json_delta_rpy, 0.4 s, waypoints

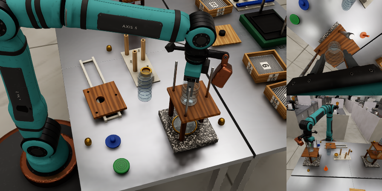R 517 -356 246, 0 0 -100, 77 64 0, 56. Base. Camera -37 -847 1008, 39 54 -75, 81 -59 0

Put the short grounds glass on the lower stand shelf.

{"arm": {"position": {"x": -0.6, "y": 0.6, "z": -2.4}, "grip": 0.42}}
